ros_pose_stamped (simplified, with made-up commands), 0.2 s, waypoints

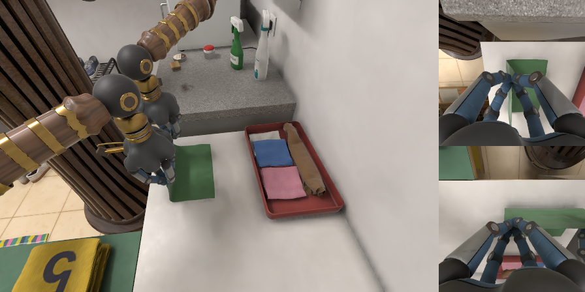R 550 -193 929, 6 3 -100, 34 94 5, 0, tips 0 -8 181, 12 -1 183, -1 10 183, -12 3 182. L 472 -19 924, 1 15 -99, 34 93 14, 2, tips 0 10 177, 11 -1 177, 1 -11 177, -11 1 178. Base. Camera 834 -444 1419, -26 62 -74, 94 33 -5
right_pose: {position: {x: 0.5501, y: -0.1931, z: 0.9286}, orientation: {x: 0.175, y: 0.984, z: 0.021, w: 0.029}}
right_gripper: {position: 0.0000}
right_thumb: {thumb_x: 0.0000, thumb_y: -0.0079, thumb_z: 0.1807}
right_index: {index_x: 0.0123, index_y: -0.0012, index_z: 0.1831}
right_middle: {middle_x: -0.0007, middle_y: 0.0105, middle_z: 0.1827}
right_ring: {ring_x: -0.0125, ring_y: 0.0032, ring_z: 0.1825}
left_pose: {position: {x: 0.4717, y: -0.0193, z: 0.9240}, orientation: {x: -0.170, y: -0.983, z: -0.074, w: 0.006}}
left_gripper: {position: 0.0017}
left_thumb: {thumb_x: 0.0000, thumb_y: 0.0102, thumb_z: 0.1775}
left_index: {index_x: 0.0111, index_y: -0.0014, index_z: 0.1769}
left_middle: {middle_x: 0.0010, middle_y: -0.0111, middle_z: 0.1769}
left_ring: {ring_x: -0.0107, ring_y: 0.0009, ring_z: 0.1777}
base: {forward: 0.0000, left: 0.0000, turn_left: 0.000}

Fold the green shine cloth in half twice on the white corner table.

right_pose: {position: {x: 0.5651, y: -0.1866, z: 0.9295}, orientation: {x: 0.175, y: 0.984, z: -0.016, w: -0.022}}
right_thumb: {thumb_x: 0.0000, thumb_y: 0.0167, thumb_z: 0.1648}
right_index: {index_x: -0.0261, index_y: 0.0000, index_z: 0.1564}
right_middle: {middle_x: 0.0001, middle_y: -0.0264, middle_z: 0.1567}
right_ring: {ring_x: 0.0252, ring_y: 0.0001, ring_z: 0.1566}
left_pose: {position: {x: 0.4854, y: -0.0119, z: 0.9243}, orientation: {x: -0.174, y: -0.982, z: -0.045, w: 0.061}}
left_gripper: {position: 0.0000}
left_thumb: {thumb_x: 0.0000, thumb_y: -0.0070, thumb_z: 0.1663}
left_index: {index_x: -0.0135, index_y: 0.0001, index_z: 0.1600}
left_middle: {middle_x: 0.0004, middle_y: 0.0134, middle_z: 0.1601}
left_ring: {ring_x: 0.0164, ring_y: -0.0001, ring_z: 0.1587}
base: {forward: 0.0001, left: 0.0001, turn_left: 0.001}
